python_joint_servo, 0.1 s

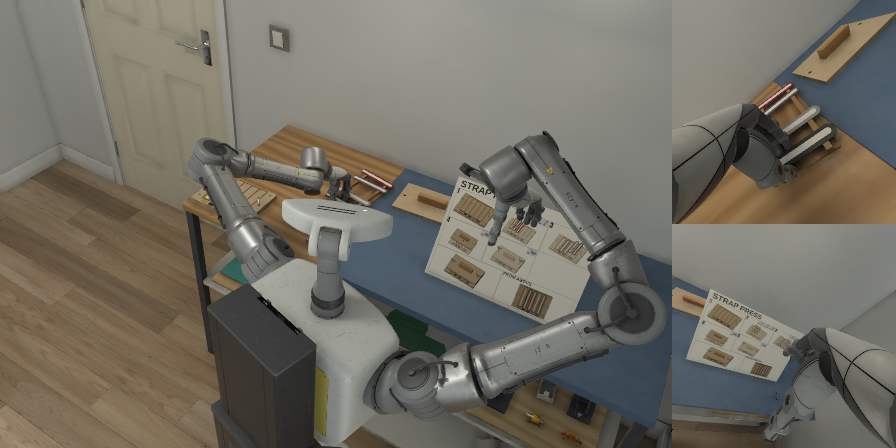R joints 116 65 -61 105 -85 102 -110, 482 -120 404, -1 0 -100, 100 -5 -1, 104, tips 9 -10 133, 25 112 135, 7 113 135, -11 113 131. L joints 52 96 -73 110 58 -36 55, 613 543 23, 3 0 -100, -99 -10 -3, 23, tips 15 -31 135, 25 -71 135, 7 -70 136, -10 -44 71. Torso joints 580. Base. Camera -507 -574 1258, 54 54 -65, 73 -68 4
right.servo_j([2.026, 1.139, -1.063, 1.838, -1.488, 1.776, -1.923])
right.gripper.move(0.104)
right.move_thumb(0.009, -0.010, 0.133)
right.move_index(0.025, 0.112, 0.135)
right.move_middle(0.007, 0.113, 0.135)
right.move_ring(-0.011, 0.113, 0.131)
left.servo_j([0.907, 1.678, -1.274, 1.914, 1.010, -0.622, 0.956])
left.gripper.move(0.023)
left.move_thumb(0.015, -0.031, 0.135)
left.move_index(0.025, -0.071, 0.135)
left.move_middle(0.007, -0.070, 0.136)
left.move_ring(-0.010, -0.044, 0.071)
torso.move(0.580)
base.move(0.000, 0.000, 0.000)

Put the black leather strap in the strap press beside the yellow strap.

left.gripper.move(0.021)
left.move_thumb(0.016, -0.033, 0.134)
left.move_middle(0.007, -0.068, 0.135)
left.move_ring(-0.010, -0.043, 0.071)
